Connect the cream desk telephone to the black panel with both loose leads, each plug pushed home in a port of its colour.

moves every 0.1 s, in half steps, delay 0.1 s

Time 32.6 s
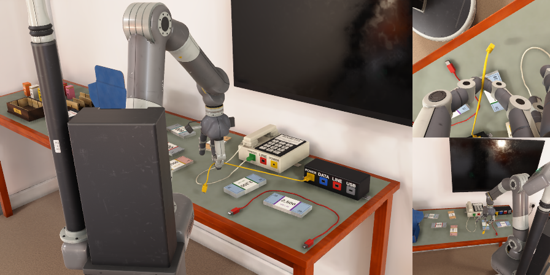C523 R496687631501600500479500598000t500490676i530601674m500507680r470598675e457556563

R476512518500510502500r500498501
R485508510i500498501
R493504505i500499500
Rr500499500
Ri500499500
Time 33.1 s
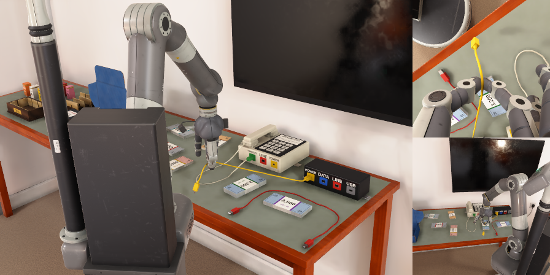C523 R491689635500600500485500599000t500491676i530596676m500507680r470595676e457557567

Ri500498500
hold
hold
hold
hold
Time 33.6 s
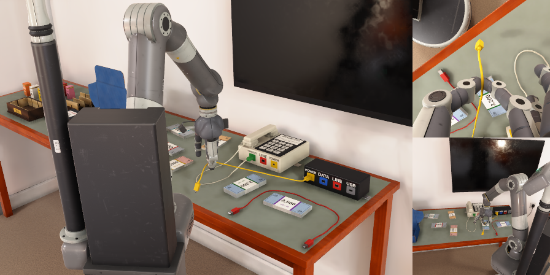C523 R491689635500600500484500599000t500491676i530594676m500507680r470594676e457557567

hold
hold
hold
hold
hold
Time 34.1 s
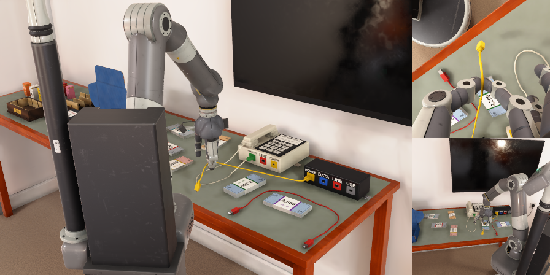C523 R491689635500600500484500599000t500491676i530594676m500507680r470594676e457557567

hold
hold
R501504504
R505510509
R510518513
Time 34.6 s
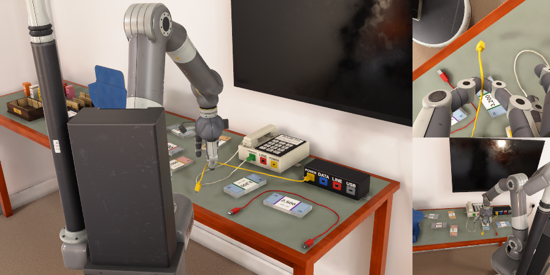C523 R492690636500600500484500599000t500491676i530594676m500507680r470594676e458557568

R514526514
R518534513
R522540513
R530542510
R537546507e519522544
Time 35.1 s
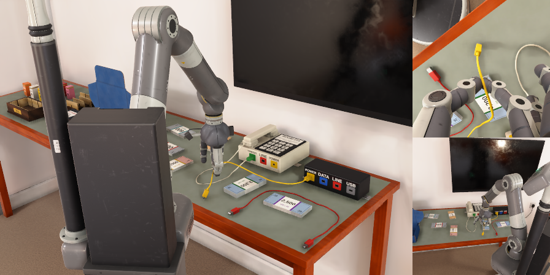C523 R497700639500600500484500599000t500491676i530594676m500507680r470594676e462562579

R543546506
R543544506
R539540502
R531534503
R521524503
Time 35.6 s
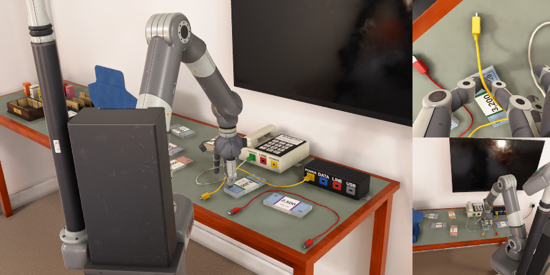C523 R507711641500600500484500599000t500491676i530594676m500507680r470594676e468567588

R510514500
R504504499
R502500500
hold
hold
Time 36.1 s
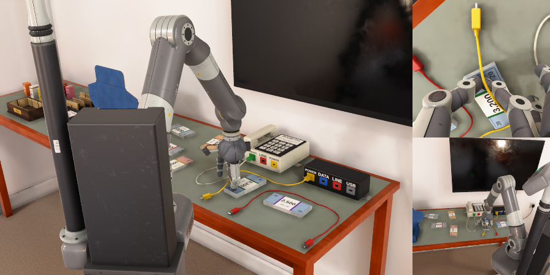C523 R510714641500600500484500599000t500491676i530594676m500507680r470594676e470569590

hold
hold
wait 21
R500502500t500514492i500506498m500475485r500506497
Rt500498497i500515492m500496494r500517491
Rt500484499i500522487m500515498r500527483
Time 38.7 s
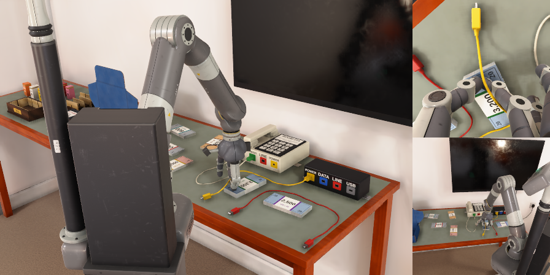C523 R510714641500600500484500599000t500490676i530598675m500507679r470597675e470569590

Rt500483500i500520487m500518499
Ri500514490r500515488
Ri500510492m500509501r500507494
hold
hold
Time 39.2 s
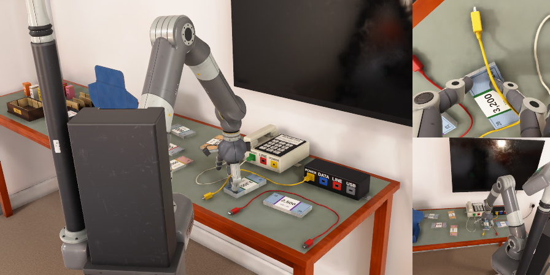C523 R510714641500600500484500599028t500474676i530622659m500524678r470624657e470569590

Rt500499500
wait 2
R493500509
R487502518
R478502526
R470502527500496500500
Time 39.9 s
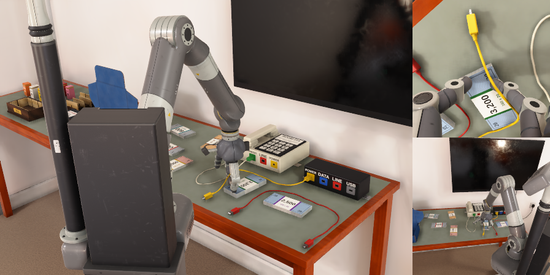C523 R508714643500600500484500599029t500472676i530624657m500525678r470625657e470570591

R460500518500492500500
R453498507500488500500
R448490488500480500500
R447482472500476500500
R451478457498476500500
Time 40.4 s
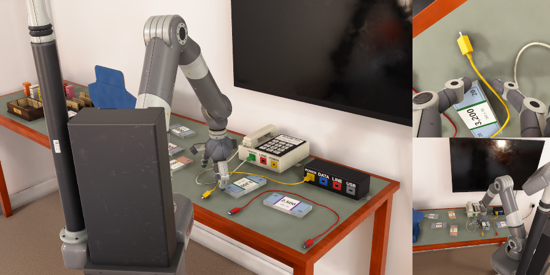C523 R497714646500600500474500597030t500472676i530624657m500525678r470625657e465568591

R458478452498480500500
R482482462498486500500
R505488477498490500500
R511496492
hold
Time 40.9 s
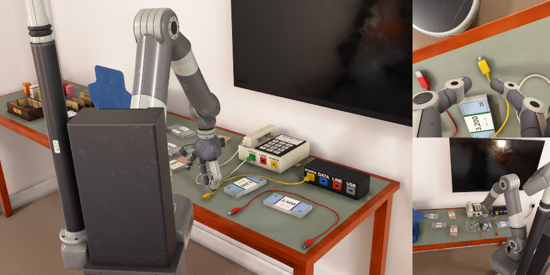C523 R489708636501600499458501591030t500472676i530624657m500525678r470625657e461562581

hold
R496504501500484500500
R490510501500466500500
R486518502500456500500
R484524502500450500500
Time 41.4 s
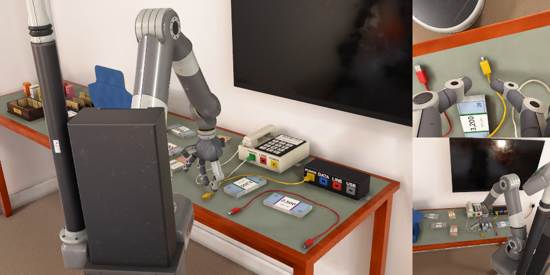C523 R488710636501600499443501582030t500472676i530624657m500525678r470625657e462563582

R488528502500458500500
R492530501500470500500
R494526501500482500500
R498520500
R500514500502498500500
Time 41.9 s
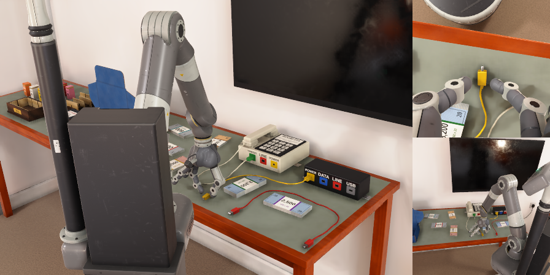C523 R486717636501600499421502561030t500472676i530624657m500525678r470625657e465566587

R500510500
hold
hold
Rt500504500m500497500
R502504500m500496500
Rt500505500
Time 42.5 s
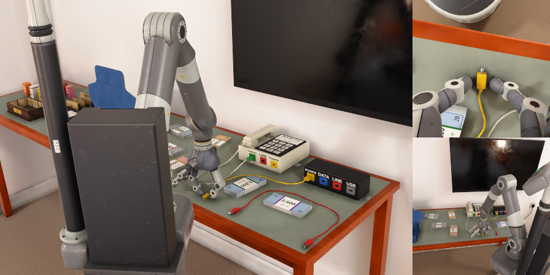C523 R486719636501600500420501561029t500473676i530624657m500525678r470625657e466566587

Rt500505500m500496500
Rm500496500
R498504500t500505500m500496500
Rt500505500m500496500
Rt500505500m500496500
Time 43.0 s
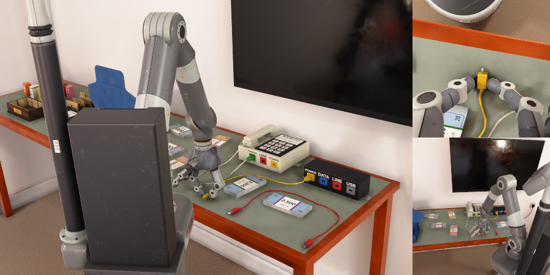C523 R486719636501600499421502561019t500477676i530624657m500519678r470625657e465566587

Rt500505500m500496500
Rt500505500m500496500
Rt500507497i500499501m500491496r500499501
Rt500520491i500495504m500472486r500494505
Rt500531483i500493506m500457472r500493506
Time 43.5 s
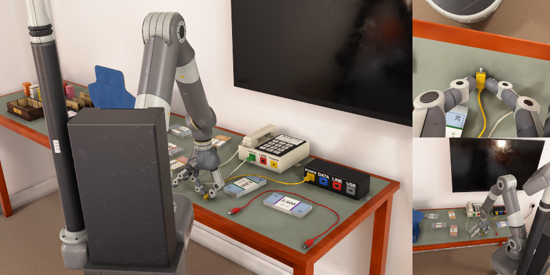C523 R486719636502600499421502561012t500480676i530624658m500515678r470624657e465566587

Rt500533482i500492506m500454469r500492506
Rt500533482i500492506m500453469r500492506
Ri500492506r500492506
R500500500t500532483i500492505r500492505
Ri500492505r500492505
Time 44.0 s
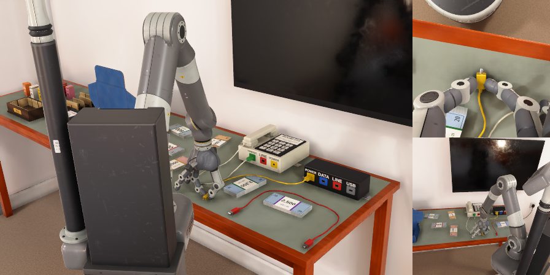C523 R486719636502600499420502561009t500482675i530612667m500514677r470612666e465566587

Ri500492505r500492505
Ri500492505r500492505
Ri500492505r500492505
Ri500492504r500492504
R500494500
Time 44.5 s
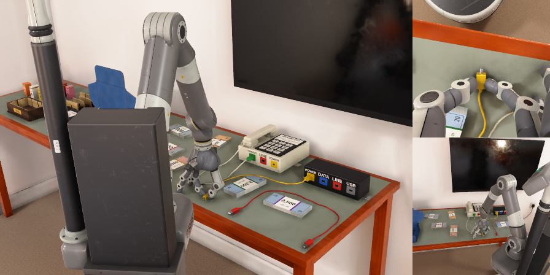C523 R486719636501600499421501561009t500482675i530600674m500514677r470600674e466566587

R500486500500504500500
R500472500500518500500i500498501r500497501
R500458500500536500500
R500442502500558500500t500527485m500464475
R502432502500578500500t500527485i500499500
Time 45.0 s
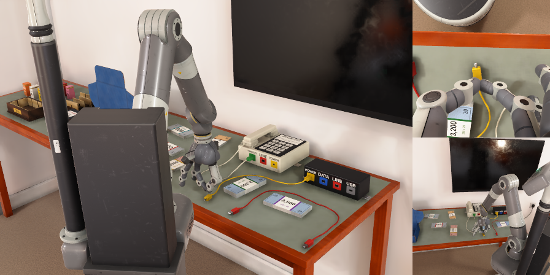C523 R486711636501600499435501576000t500488673i530595676m500505673r470595676e463564583

R504430499500588500500t500496503i500529481m500506505r500530481
R502456500500560500500t500498503m500504505
Rm500503504
Rt500502501i500509493m500499502
Rt500504500
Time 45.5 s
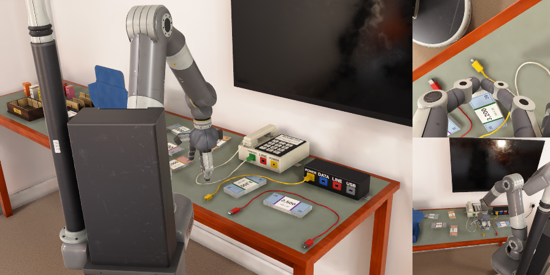C523 R486700636501600499479501598000t500486676i530624658m500509678r470624658e457559574

Rt500504500m500498500
R500500500500498500500t500495500m500507499
R500500500500492500500t500486500m500515499
R502500500500482500500t500485500m500516500
R504500499500468500500m500512500
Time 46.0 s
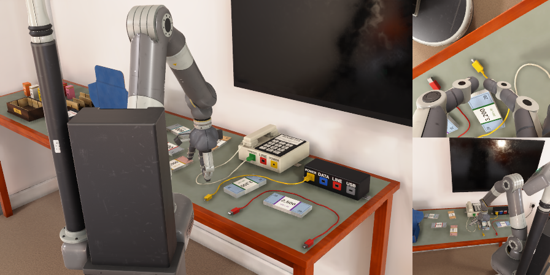C523 R486700636501600499475501597013t500481676i530625657m500517678r470624657e457559574

R506502499500454500500
R506508501500444500500
R506518501500440500500
R506530501498444500500
R506536499498454500500
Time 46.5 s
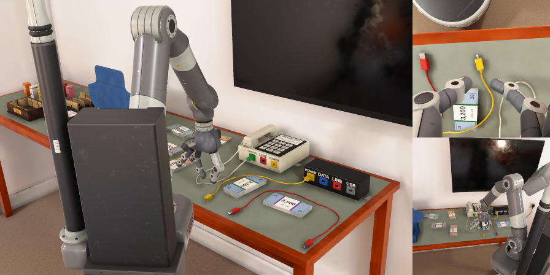C523 R488703636501600500432501574029t500473676i530625657m500525678r470624657e460560575

R504528499500468500500
R500518498500482500500
R500508500
hold
R500498500502500500500
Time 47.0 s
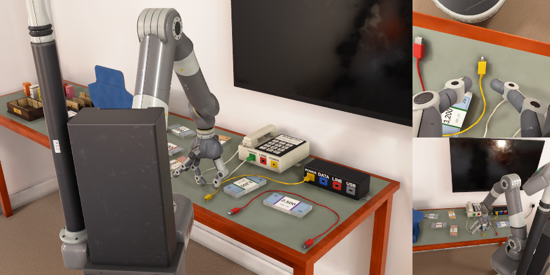C523 R489709636501600499418502557030t500473676i530625657m500525678r470624657e463562580

hold
hold
R497514496
R495526491
R494534489
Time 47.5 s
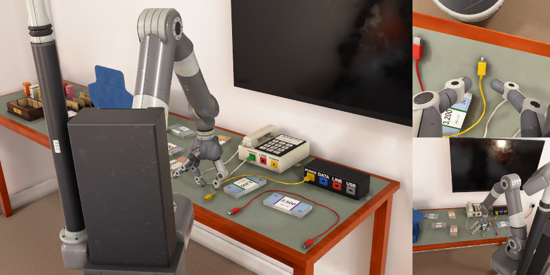C523 R488711635501600500418501557030t500473676i530625657m500525678r470624657e464563581

R497536492
R497532496
R498522498
R498514498
R500508500500500500500
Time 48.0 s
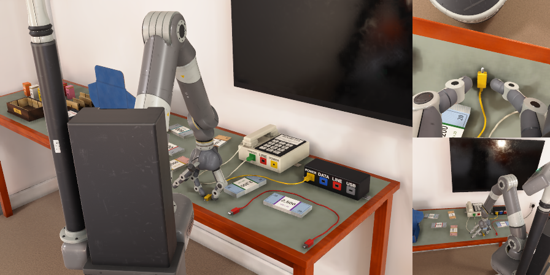C523 R487718634501600500418501557030t500473676i530625657m500525678r470624657e465566586

R500504500
hold
Rt500499500
hold
Rt500504500m500497501
R502504500t500505500m500496501
hold
Rt500505500m500495500
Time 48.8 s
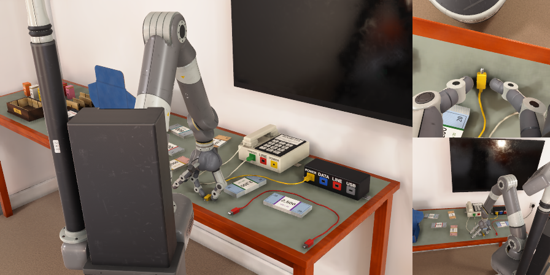C523 R487719634501600500418501557025t500476676i530625657m500524678r470624657e466566586

R502506498t500505500m500494500
Rt500505500
R500506498498500500500t500505500m500495500
Rt500505500m500495500
Rt500505500m500495500
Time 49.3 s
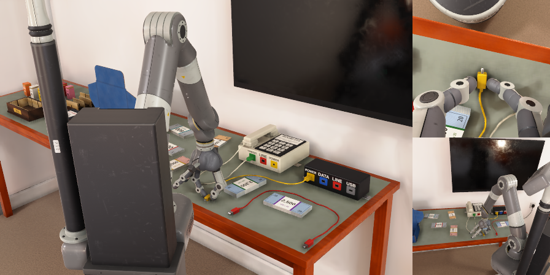C523 R488719634501600499418501557015t500481676i530625657m500519678r470624657e466566586

Rt500506498m500491497
Rt500518491i500497503m500472486r500495504
Rt500530484i500493506m500456473r500493506
Rt500533481i500491508m500453468r500493506
Ri500492506m500453469r500492506
Ri500492506r500492506
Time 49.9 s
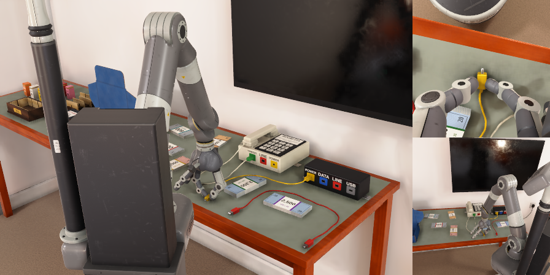C523 R488719634501600499418502557009t500484675i530619662m500516677r470619662e466566587

R498502500i500493505r500492506
R498498500i500497502r500492505
R498490500500504500500r500492505
R500472500500518500500
R502456500500536500500r500493504
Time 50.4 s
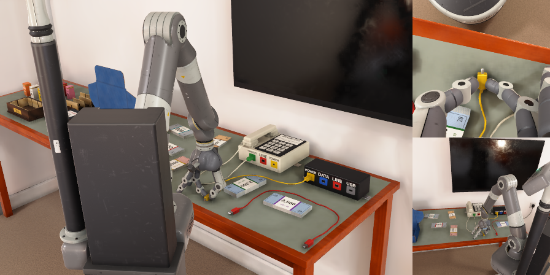C523 R487718634501600499419501558009t500484675i530606672m500516677r470606671e465566586

R502442500500560500500
R502432502500580500500
R502428502500594500500r500497501
R504426501500600500500
R507422503500602500500r500497501
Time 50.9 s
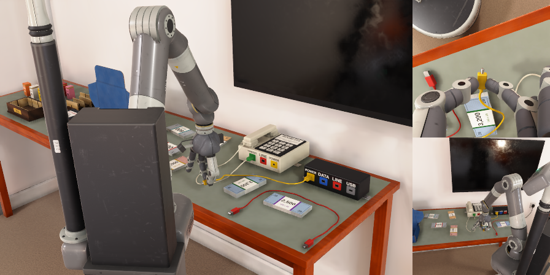C523 R488700634500600499478501598009t500484675i530605672m500516677r470599675e457559572

R509420503500602500500r500496501
R513420504500602502500
R517420508498604502500
R528422512498604500500
R539430518498602500500
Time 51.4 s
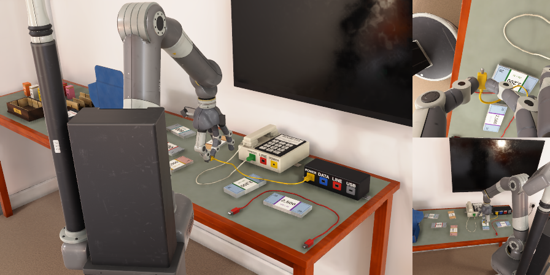C523 R492677636499600500570501571009t500484675i530605672m500516677r470594676e454555561

R558460526500602500500
R572496534504602499500
R573528540508602499500
R568548538512600498500
R564562537515592494500
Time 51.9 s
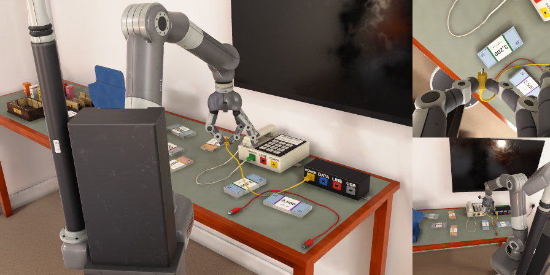C523 R509673644500600504598501480009t500484675i530605672m500516677r470594676e457559573

R560568537515578490500
R556570538514556488500
R555572540516534487500
R557574540516514485500
R555572540514502486500
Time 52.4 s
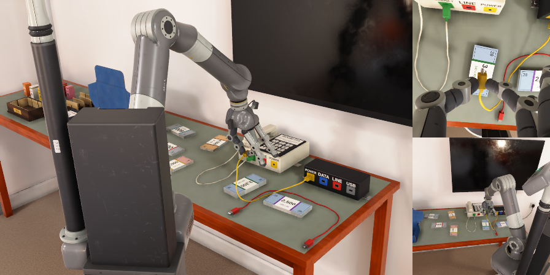C523 R524690654512599513573500431009t500484675i530605672m500516677r470594676e459565587

R549566541512500488500
R544558534510500488500
R530540524509498491500
R517524516
R507512507503498495500
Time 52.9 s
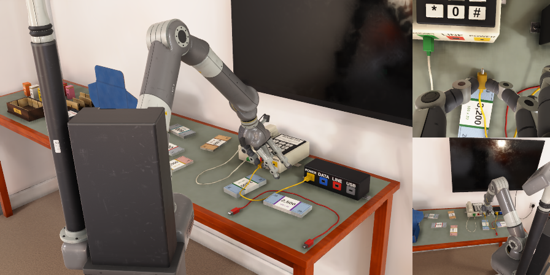C523 R537707665521595522571500430009t500484675i530605672m500516677r470594676e468575600

hold
hold
hold
R510506513491500509500
R520514523482500517500
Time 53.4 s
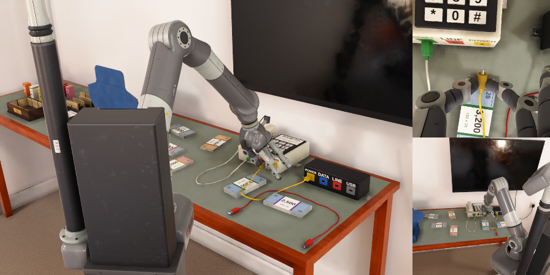C523 R537708665523595523572500431009t500484675i530605672m500516677r470594676e468575600

R529520532475500522500
R531520532473500524500
R526516524479500519500
R517512516488500514500
R510504511495500507500
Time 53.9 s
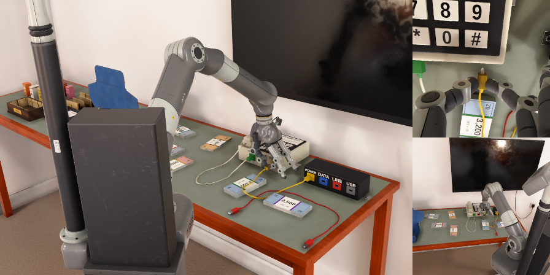C523 R544712672504600502572499430009t500484675i530605672m500516677r470594676e478592614

R507500509
R505500507
R507498507
R507500507
R507500507
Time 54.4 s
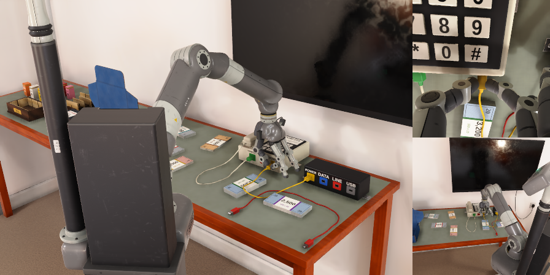C523 R546713675501600500572499430009t500484675i530605672m500516677r470594676e481597616

hold
Rt500531483i500503498m500452468
hold
hold
R507500507
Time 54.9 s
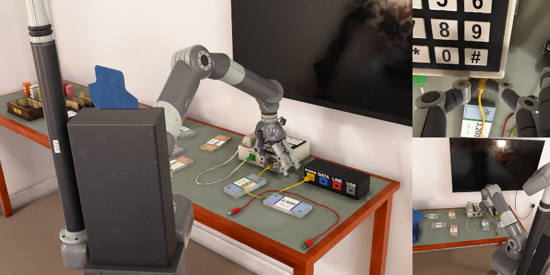C523 R546713675501600500572499430009t500484675i530605672m500516677r470594676e481598616

R512500510
R514500514
R515500516
R514502514
R514500514
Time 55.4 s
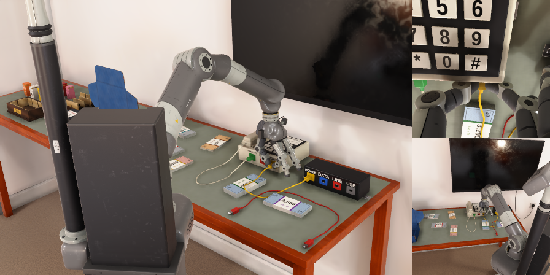C523 R547713676500600499572499430009t500484675i530605672m500516677r470594676e483600617

hold
hold
hold
R507500505t500517493i500501499m500473488
R500500500t500499500i500501500m500499500
R500500498t500499500i500501500m500501500
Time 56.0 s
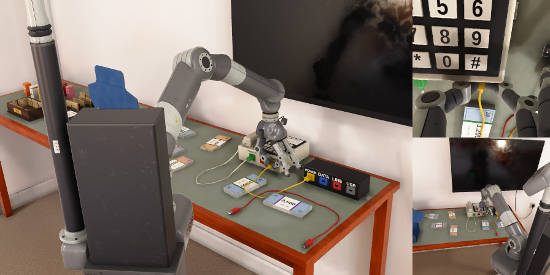C523 R547713676501600500572499430009t500484675i530604673m500516677r470594676e482599617

Rt500498500m500502500
R500502500t500497500m500503500
Rt500493500i500505497m500507500r500509496
Rt500491500i500512491m500507500r500519490
Ri500509494m500505500
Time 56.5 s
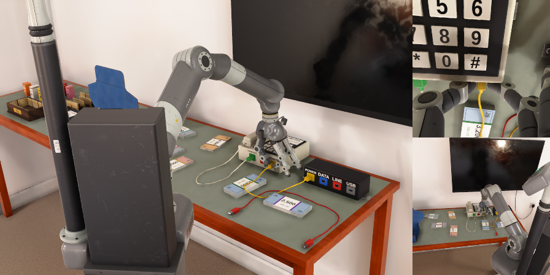C523 R548713676501600500572499430024t500476675i530609669m500523678r470602672e482598617

Ri500512490r500516489
R500496500i500510492r500513490
R500488500i500509493r500511492
R495476493500490500500
R489462481500476500500r500503497
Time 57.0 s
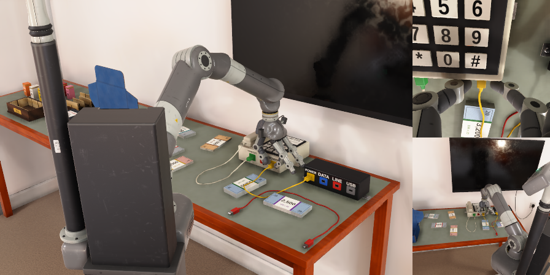C523 R547710676501600500574499433030t500472675i530623659m500525678r470624658e481596615

R483460466500456500500i500502498r500501499
R474464451500434500500r500501499
R466476438498420502500r500504496
R463486431498410502500i500503497
R463496431498406502500r500503497
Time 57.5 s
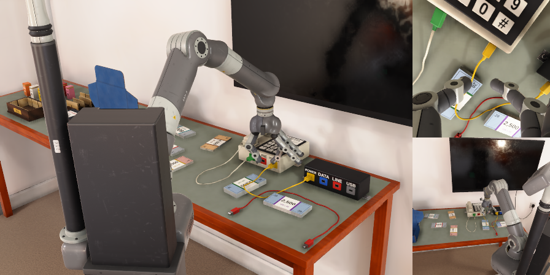C523 R540702663501600501598499483030t500472675i530622659m500525678r470622659e480584605

R461498431498406502500r500504496
R461500429498406500500
R461500429498406500500r500504496
R461500429498404502500
R463500429498404502500
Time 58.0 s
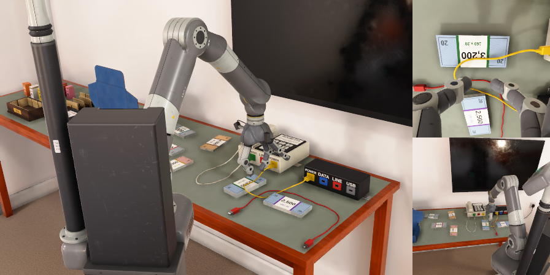C523 R529702642500600501566499575030t500472675i530622659m500525678r470622659e479569584

R463500431498406500500
R461500431498406500500
R461500429498406500500
R461502429498406500500
R464512435498412500500
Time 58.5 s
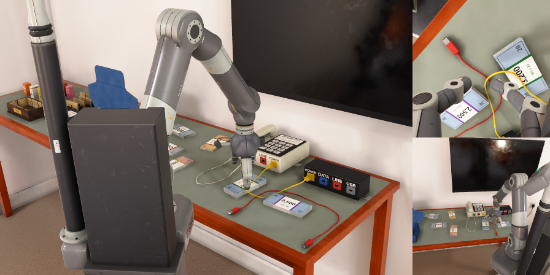C523 R519702624500600500489500599030t500472675i530622659m500525678r470622659e477563572

R467524442498420500500
R475528453498438500500
R485522470498460500500
R492514485498478500500
R497506494
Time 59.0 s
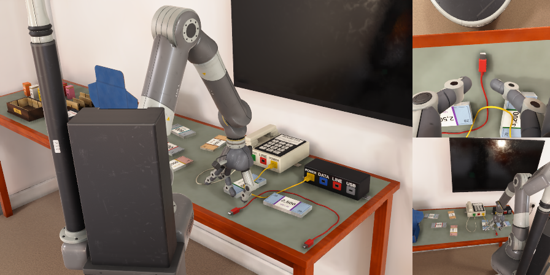C523 R512708611501600499434501575030t500472675i530622659m500525678r470622659e475560565

hold
R500500500
hold
R498506498
R491518497
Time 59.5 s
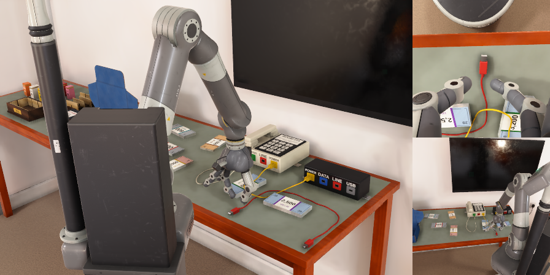C523 R512709611501600499434501575030t500472675i530622659m500525678r470622659e475560565

R489530496
R491534495
R493532497
R496526499
R498520498
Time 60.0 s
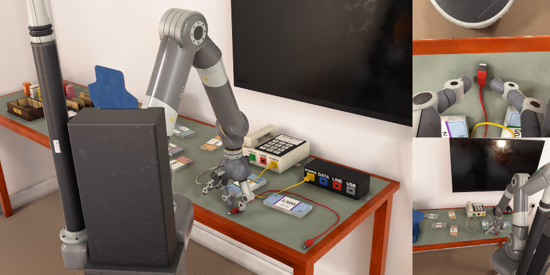C523 R510717610500600499434501575030t500472675i530622659m500525678r470622659e480563570

R500512500
R500506500
hold
Rt500500501
Rm500501501
hold
R500502500t500505500i500502498m500496500r500503497
R500504500
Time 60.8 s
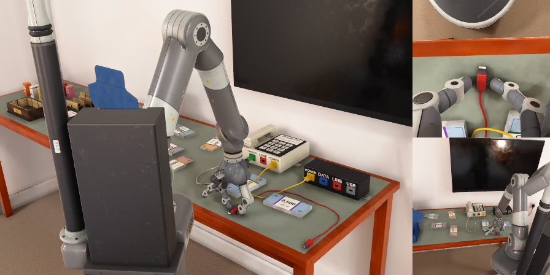C523 R510719610501600499434501575029t500472676i530622659m500525678r470622659e481564571

Rt500505500m500495500
Rt500505500m500496500r500503497
Rt500505500m500496500
Rt500506500m500496501
Rt500506500m500496501
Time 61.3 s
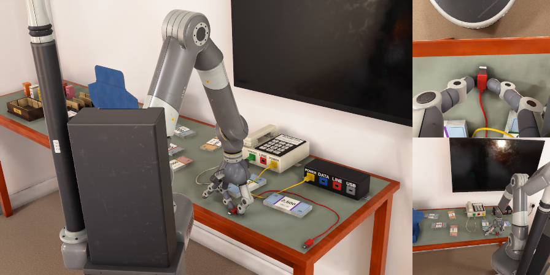C523 R510719610501600499434502575018t500477676i530621660m500519678r470621661e480564571

Rt500506500m500495500
Rt500506500m500495500
Rt500507497m500490496
Rt500519491i500499500m500471485r500501499
Rt500530483i500496503m500455471r500497503
